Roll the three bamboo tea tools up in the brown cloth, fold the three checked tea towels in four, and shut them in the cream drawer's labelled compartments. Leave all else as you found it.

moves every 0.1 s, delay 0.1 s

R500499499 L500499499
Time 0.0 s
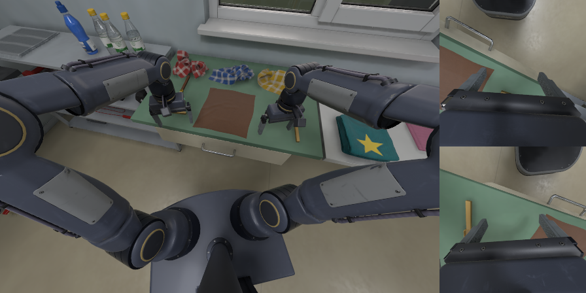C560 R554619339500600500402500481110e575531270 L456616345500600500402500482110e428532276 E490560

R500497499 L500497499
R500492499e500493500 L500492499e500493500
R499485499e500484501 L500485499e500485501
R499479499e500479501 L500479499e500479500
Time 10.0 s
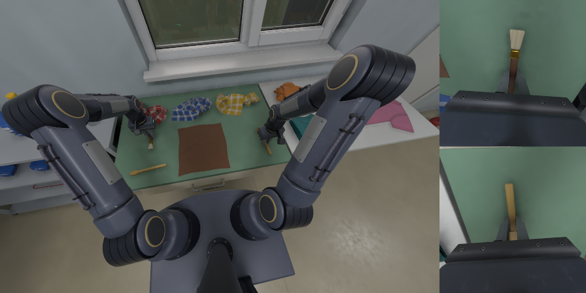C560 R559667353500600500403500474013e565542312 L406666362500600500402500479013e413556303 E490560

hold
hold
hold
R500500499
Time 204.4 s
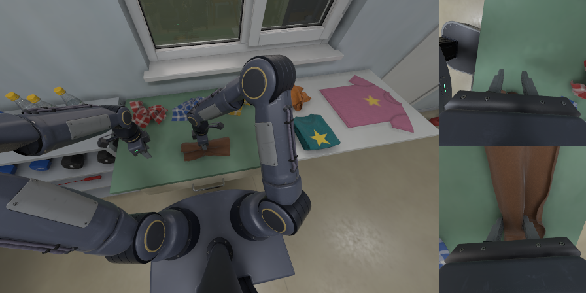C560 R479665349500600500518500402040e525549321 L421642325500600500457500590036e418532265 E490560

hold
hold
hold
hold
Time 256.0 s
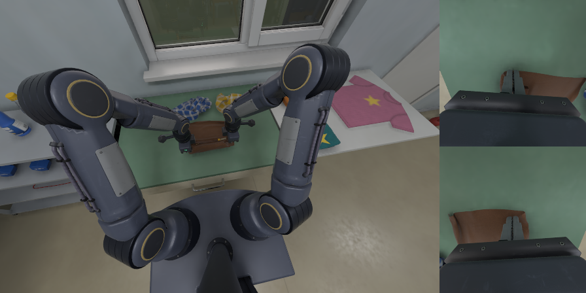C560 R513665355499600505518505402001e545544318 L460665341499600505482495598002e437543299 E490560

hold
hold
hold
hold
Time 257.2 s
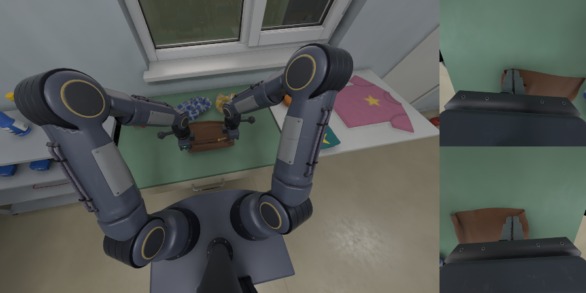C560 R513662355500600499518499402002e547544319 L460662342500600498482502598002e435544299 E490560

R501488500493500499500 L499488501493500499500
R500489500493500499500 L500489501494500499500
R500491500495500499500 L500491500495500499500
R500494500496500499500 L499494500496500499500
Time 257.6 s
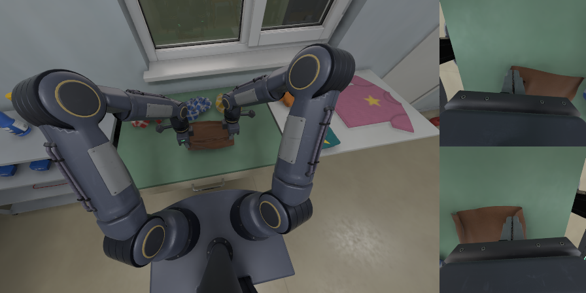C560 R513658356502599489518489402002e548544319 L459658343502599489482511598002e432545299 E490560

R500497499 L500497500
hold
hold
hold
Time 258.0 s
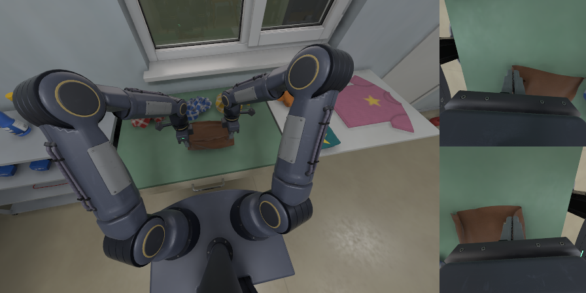C560 R513657356503599486518486403002e548545320 L459657343503599486482514597002e431545300 E490560

R500499500498500500500 L500499500498500499500
R500499501495500499500 L499499502495500499500
R499499503493500499500 L499499503493500499500
R499499504491500499500 L499499504491500499500
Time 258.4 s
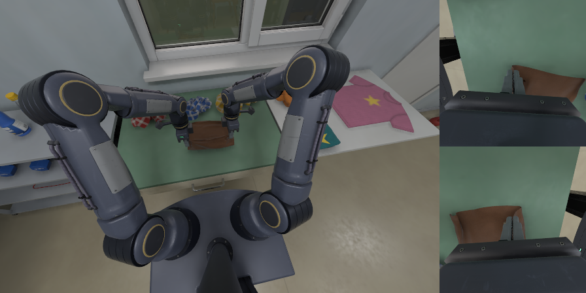C560 R513656356503598481518481403002e548546321 L459657344503598481482519597002e431547301 E490560

R499499503490500498500 L499499504490500498500
R500500504490500498500 L499499505489500498500
R499499504490500498500 L499499505490500498500
R499499503490500498500 L499499504490500498500
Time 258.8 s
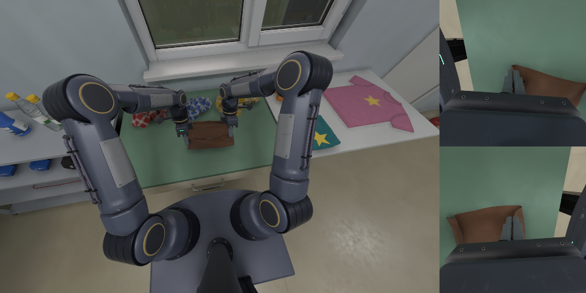C560 R513656358506594467517466407002e546552327 L459656346506594466483534592002e431553307 E490560

R499500503489500498500 L499500504490500498500
R499501503489500498500 L499501504489500498500
R500502503489500498500 L499502504489500498500
R499503503489500498500 L499503504488500498500
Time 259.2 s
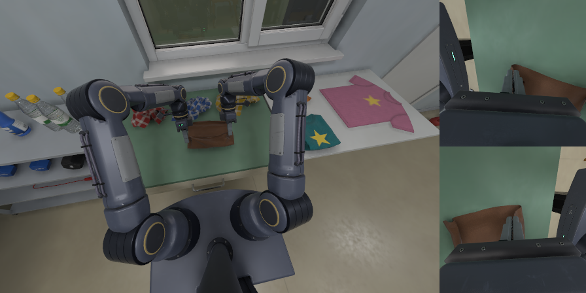C560 R512657360509587452516451414002e543559333 L458657348509587452484549586002e431560314 E490560

R499504503489500498500 L499503503488500498500
R500504503489500498500 L499503503489500498500
R500503502491500498500 L499502503492500499500
R499502502493500499500 L500502502493500499500
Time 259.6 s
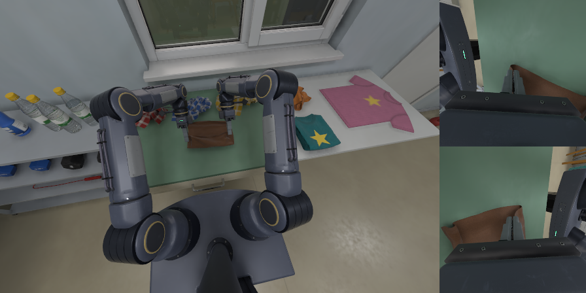C560 R512658362511578438514437423002e539569340 L458658350512578438486563577002e432571321 E490560

R499501501496500499500 L500501501
R500500500498500500510 L500501500498500499510
L500500499499500500509
L500499499
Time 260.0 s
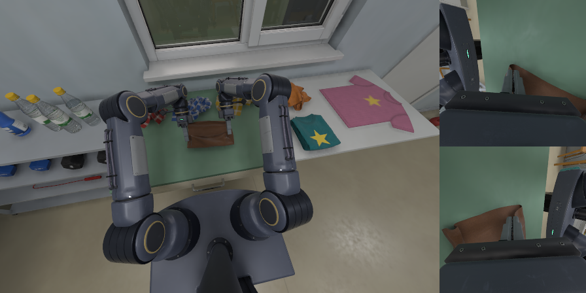C560 R512659362512574434514433427002e538574342 L458659351513574434487567573002e433576323 E490560

hold
R500499500500500500510 L500499500501500500510
hold
L500499499
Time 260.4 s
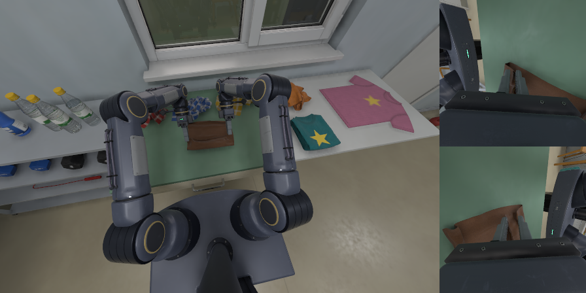C560 R512659363512574434514433427022e538575342 L458659351512574434486567573011e433576323 E490560

hold
hold
hold
R500499499500500500504 L500499499500500500504
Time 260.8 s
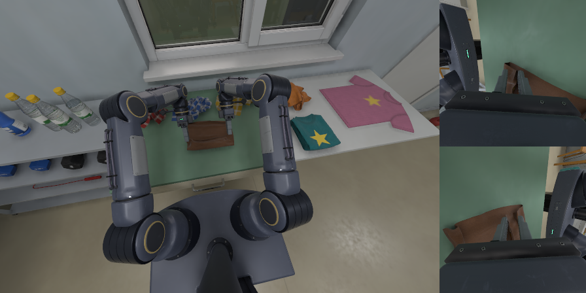C560 R512659363512574434514433427022e538575342 L458658351512574434486567573021e433576323 E490560

hold
R500498500501500500508 L499498500500500500505
R500496502502500500500 L499496502501500500500
R499494504503500500500 L499494504503500500500
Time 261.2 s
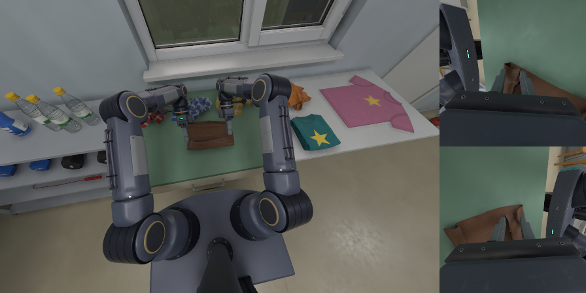C560 R512659363512575435514434427030e538575342 L458658351512574434486567573030e433576323 E490560

R499492506503500500500 L499493505504500501500
R499492506504500501500 L499492506504500501500
R498493507505500501500 L499492507505500501500
R498493508506500501500 L499493508506500501500
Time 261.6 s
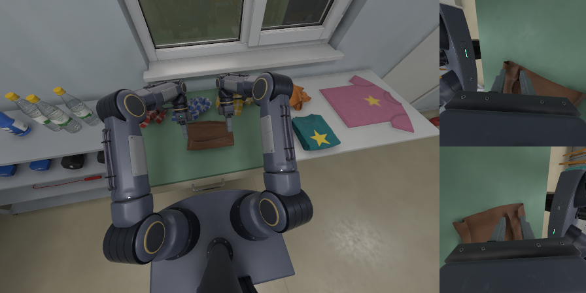C560 R511656366511578439514438423030e538573341 L457655354511578439486562577030e433574322 E490560

R498495508506500501500 L498496508506500501500
R499496508506500501500 L498497509506500501500
R499498509508500501500 L498498511508500501500
R500498510510501502500 L499498513510500502500
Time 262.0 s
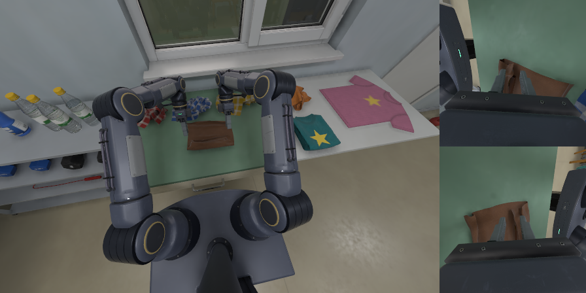C560 R511654370510584446515445418030e538570340 L456654358510584446485555582030e433571321 E490560

R500498511511501502500 L499498513511500502500
R501498512512502502500 L498499515512500502500
R500498513513502502500 L497499517513500502500
R500498513514502501500 L498499517514500503500
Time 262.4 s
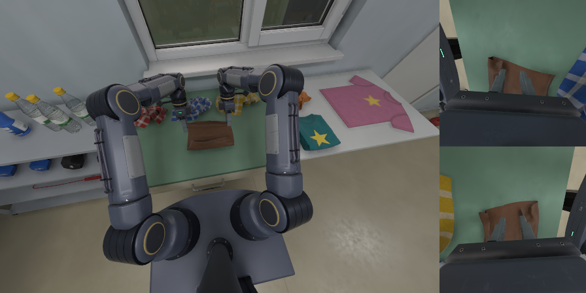C560 R511653375506592461514460409030e540565337 L455653365507592461483540590030e433567319 E490560

R501498513514502501500 L499498517514500503500
R501498513515502502500 L499498517514500502500
R501499513514502502500 L498499517514500502500
R501499511512502502500 L499499515513500502500
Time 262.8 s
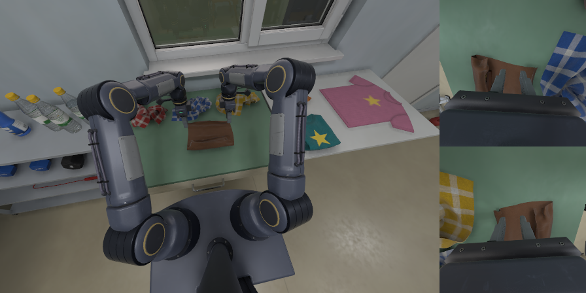C560 R511653381503598481512481403030e543558333 L455653373504598481482520596030e434562316 E490560

R501499510511502502500 L499499513511500502500
R501498508510501501500 L499499511510500502500
R501499506508501501500 L499499508508500502500
R501499504505501501500 L499499505505500501500
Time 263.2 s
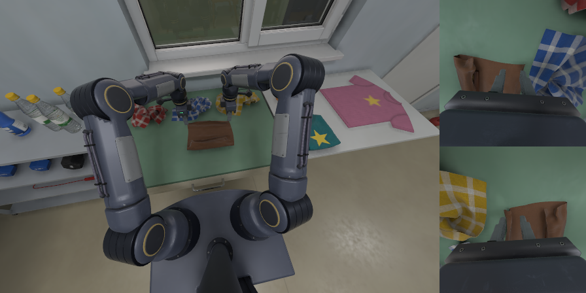C560 R511653386500600496511496401030e544554329 L454653379500600497482503598030e434559314 E490560

L500500502502500500500
R500499500501500500500 L500499501501500500500
L500499499
hold
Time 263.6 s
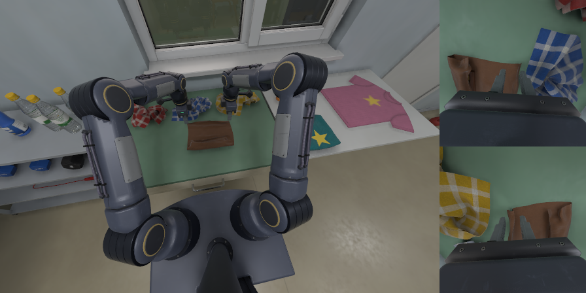C560 R511653387500600500510500400030e545553328 L454653380500600500482500598030e435558313 E490560

R499500499 L500500499
R499503500 L501503501
R498505500 L501506502
R497508501 L502509503
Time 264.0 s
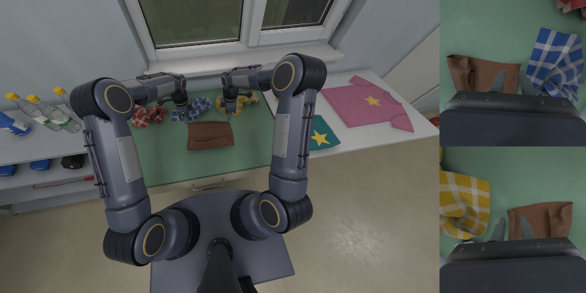C560 R511654387500600500510500400030e545553329 L454654381500600500482500598030e435558313 E490560

R496510502 L503511504
R496512502 L503513505
R497513502500500500496 L503514505500500500496
R497513501 L502513505
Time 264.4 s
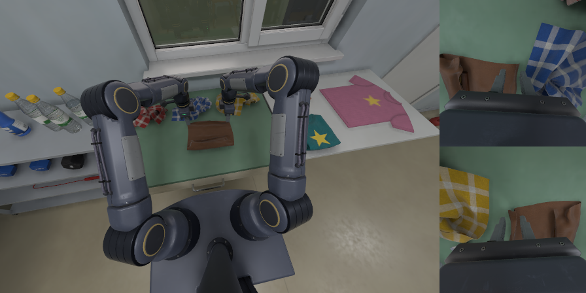C560 R509659388500600500510500400030e543556331 L456659383500600500482500598030e436562316 E490560

R497512501 L502512503
R498510500 L501510502
R500507500 L501508500
R500506499 L500505499
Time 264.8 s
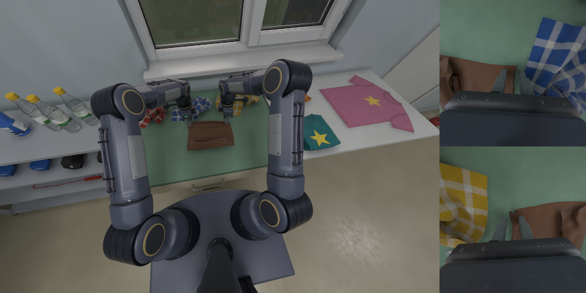C560 R508664389500600500510500400026e541559333 L456664384500600499482501598026e437566319 E490560

R500506499 L500505499
R500505499 L500504499
R500503499500500500496 L500502499500500500496
L500501498
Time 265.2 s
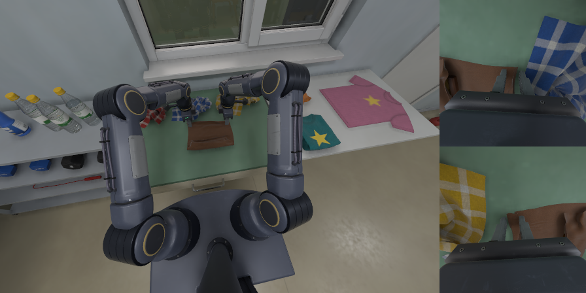C560 R508666389500600500510500400026e541561334 L456666384500600500482500598026e437567320 E490560

R500501498500500500493 L501501497500500500493
R500501496 L501501496
R500501496500500500493 L500501496501500500493
R500501496 L500501496
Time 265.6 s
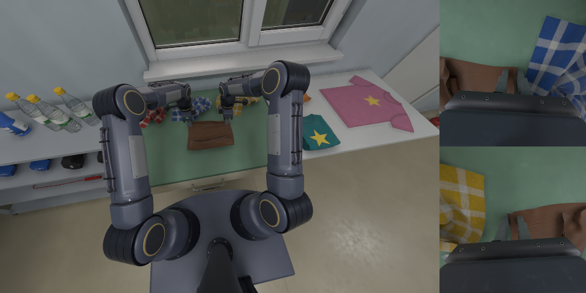C560 R508666388500600500510500400012e541560334 L457666384500600500482500598013e437567320 E490560

R500501497500500500497 L501501497500500500497
R501501496 L501501496
R501501496500500500497 L501501496500500500497
R500501496 L500501496
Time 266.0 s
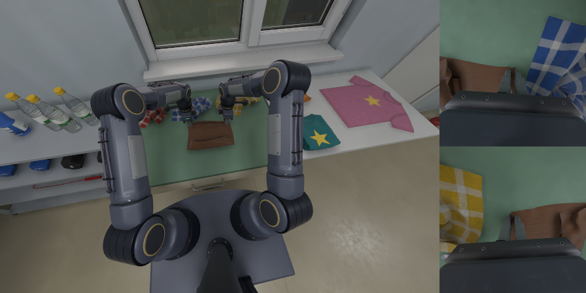C560 R509666387500600500510500400002e541560334 L457666383500600500482500598002e437566319 E490560

R500501496500500500497 L500501497500500500497
L500501497
hold
R500501498500500500504 L500501498500500500504
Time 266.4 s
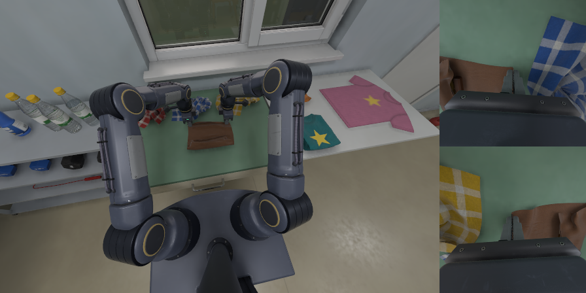C560 R509666387500600500510500400002e541559334 L457666382500600500482500598002e437565319 E490560

hold
hold
hold
hold
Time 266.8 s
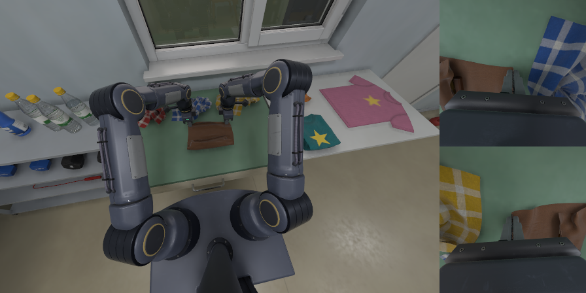C560 R509666387500600500510500400002e541559333 L457666382500600500482500598002e437565319 E490560

hold
hold
R501497497500499500500 L500497497
R501492496 L500492496
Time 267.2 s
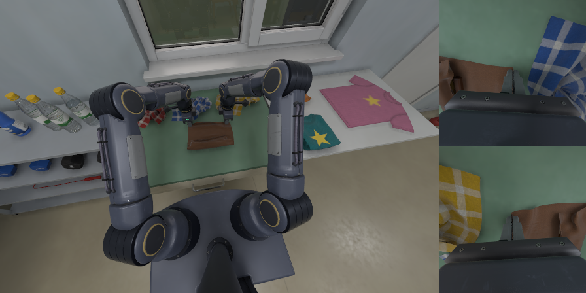C560 R509666386500600500510500400002e541559333 L457666382500600500482500598002e437565319 E490560

R501486496501498500500 L501485495501500500500
R501482496501497500500 L501482495501501500500
R501480495501496500500 L501479495502501500500
R501480495502497500500 L502480494
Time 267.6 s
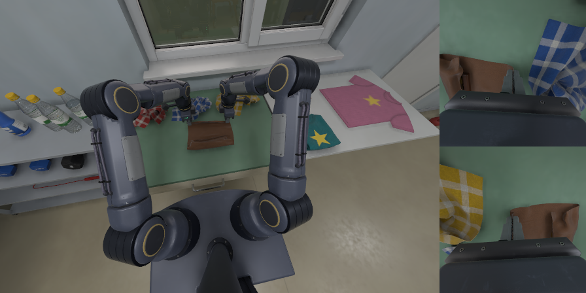C560 R509660385500600501513501401002e543556331 L457660380500600501483499598002e436561316 E490560

R502481494502498500500 L502480493501501500500
R502483494 L501482492501501500500
R502484492501499500500 L501483492502500500500
R501485491 L502485491
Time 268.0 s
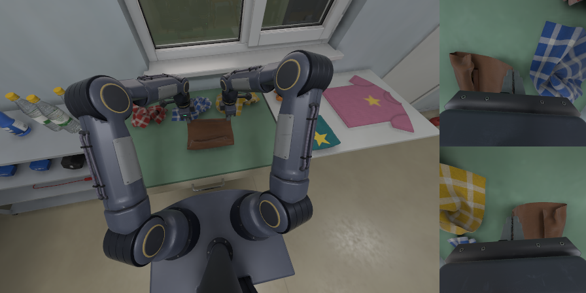C560 R510653383500600503516503401002e545551326 L458652377500600503484497599002e436556311 E490560

R501486489502500500500 L502486489501500501500
R501486488502500501500 L502487487501500501500
R502487486502500501500 L502487486502500500500
R503488485 L502487486502500500500
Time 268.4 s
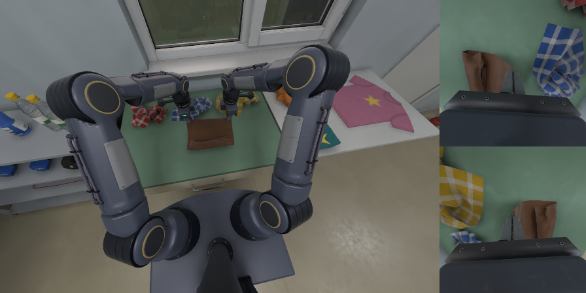C560 R511647378499600506517506402002e548546321 L459646373499600505483494598002e435550306 E490560

R503489485502500500500 L502488484502500500500
R502491484502500500500 L502490483502500501500
R502493482502500500500 L502491481502500501500
R503494481503500500500 L503492479503500500500
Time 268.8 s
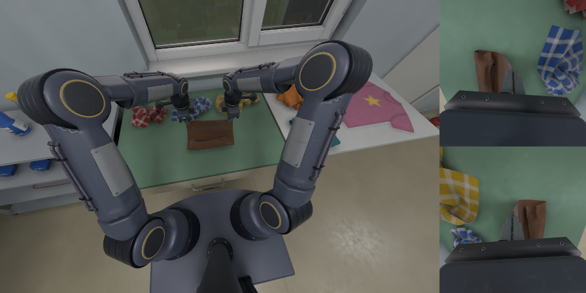C560 R512642372498600509517509402002e551541314 L460642366498600509483491598002e434544299 E490560

R504494479503500501500 L504493476503500500500
R504494476503500501500 L504493474503500501500
R503495476503500501500 L504493474503500501500
R503496478503500500500 L504494476503500500500
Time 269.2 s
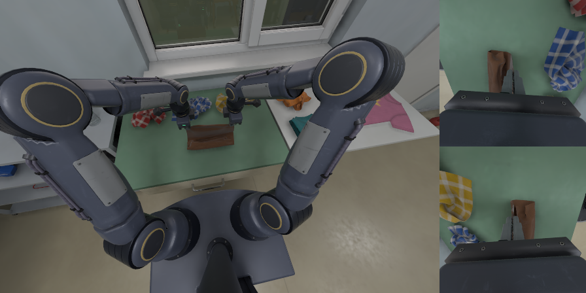C560 R513640362497599513516514402002e554536306 L461639356497599513484486598002e434538291 E490560

R502497483503500500500 L503495481503500500500
R502497488 L502497486
R501498493 L501498492
hold
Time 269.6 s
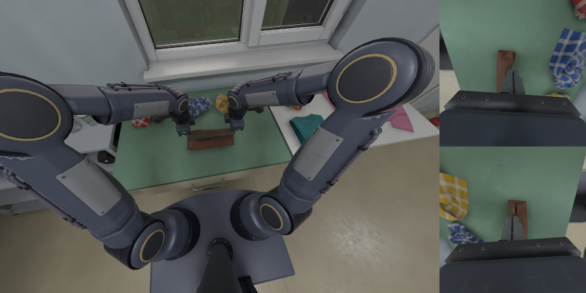C560 R514639356497599517516517403002e557533300 L463637349497599517484483597002e433535283 E490560

hold
hold
L500500499501500500500
R500500499501500500500
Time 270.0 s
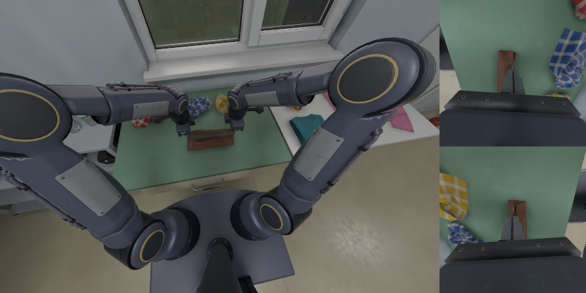C560 R514639356497599516516517403002e557533300 L463637349497599517484483597002e433534283 E490560

hold
hold
hold
hold
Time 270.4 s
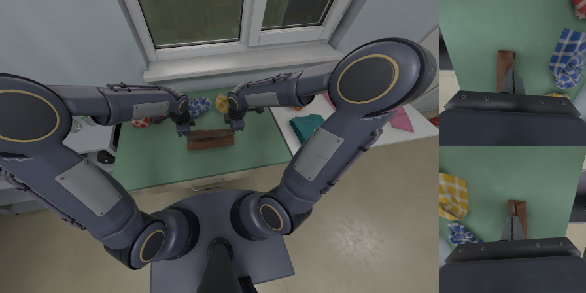C560 R514639356497598517516517403002e557533299 L463637349497598517484483597002e433534283 E490560

R500498499 L500498499
R500497499
R500496499 L500497498
R500495498 L500497498
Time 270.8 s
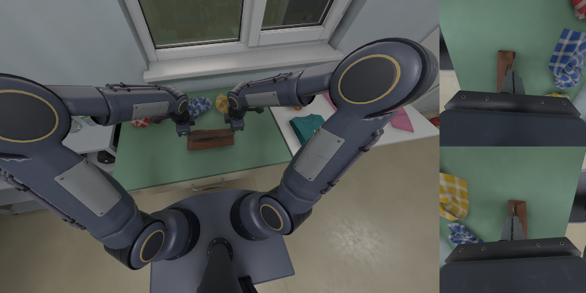C560 R514639356497598517516517403002e557533299 L463637349497598517483483597002e433534283 E490560

R500495498 L501496498
R500495498 L501496498
R500495498 L500497498
R500495498 L500497498
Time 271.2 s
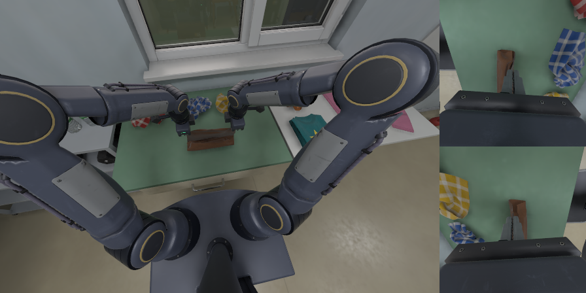C560 R514637356497598517516517403002e558533298 L463636348497598517483483597002e432534282 E490560

L500497498
R500498499
R500498499
hold
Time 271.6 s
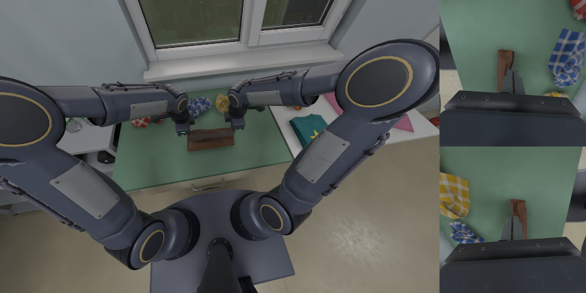C560 R514636355497598517516517403002e558532297 L463635348497598517484483597002e432534281 E490560

hold
hold
hold
hold
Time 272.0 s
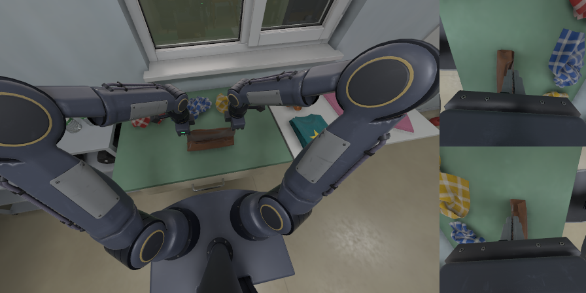C560 R514635355497598517516517403002e558532297 L463635348497598517484483597002e432534281 E490560

hold
R501500498 L500499498
R501501496 L501500495
R501501494501500500500 L501502492501500500500
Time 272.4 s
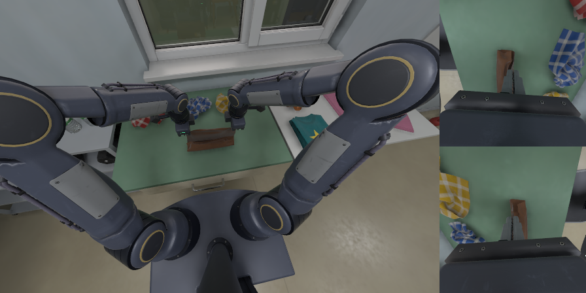C560 R515636355497598517516517403002e558532297 L463635347497598517483483597002e432534281 E490560

R501502490 L502503490502500501500
R501503488502500501500 L502503488
R502504487502500501500 L502504486502500500500
R502505487502500500500 L502505485502500500500
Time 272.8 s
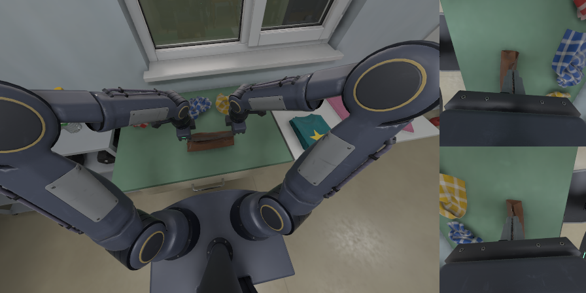C560 R515637351496598519516520403002e559532295 L464637343497598519484481597002e433533279 E490560

R502505487502500500500 L502505485502500500500
R502505487502500500500 L502505486502500500500
R502506487502500500500 L502506486502500500500
R502507488502500500500 L502508487502500501500
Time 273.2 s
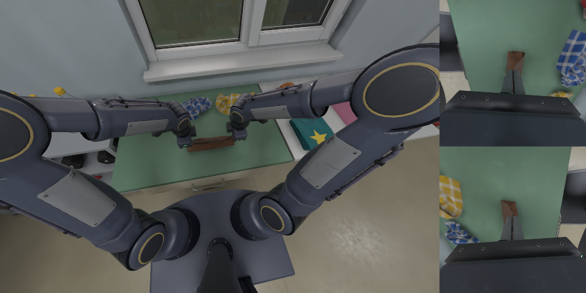C560 R516640346496597522516522404002e560531292 L465639337497597522484477596002e433531275 E490560

R501509489502500501500 L502509488502500501500
R501510489502500501500 L501510488502500500500
R502510488502500500500 L501511488502500500500
R502511488502500500500 L502511489
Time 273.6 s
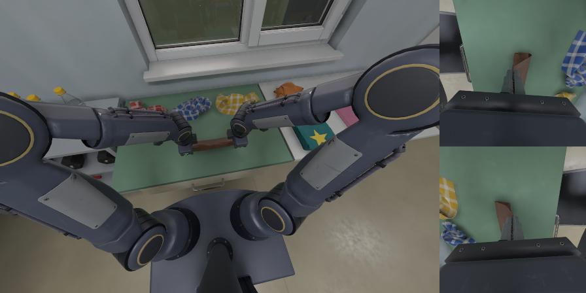C560 R517644341495597525516525405002e560530291 L465644332496597525484475595002e434531274 E490560

R501511491502500500500 L502512491501500500500
R501511492 L501512492502500500500e513499502
R501511493501500500500 L500511493
R502512494 L501511493
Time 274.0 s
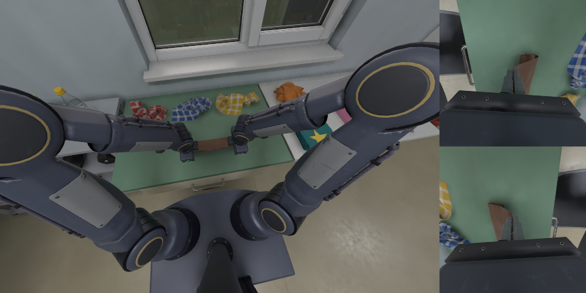C560 R517649337496596527516527405002e558530292 L466649329496596527484473595002e438531275 E490560

R501512495501500500500 L501512494501500501500
R500512495501500500500 L501512495
R500511495e483500504 L500512495501500500500
R501511496501500501500 L500512496
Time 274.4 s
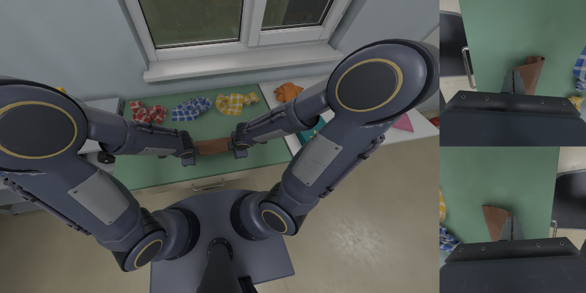C560 R518654336496596528516528405002e553531295 L466654327495596528484472595002e444531278 E490560

R500510498 L500511497
R500509499 L500510499
R500510499 L500510500
R500510499 L500510500
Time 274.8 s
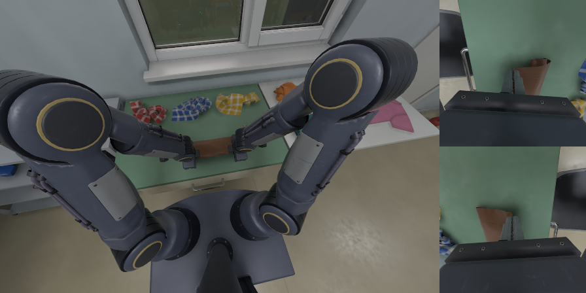C560 R518659335495596529516529406002e545531297 L466659326495596528484471594002e450532281 E490560

R500509500 L500509500
R500507500 L500507500
R500504500 L500504500
R500501499500500499510 L500502499501500500510
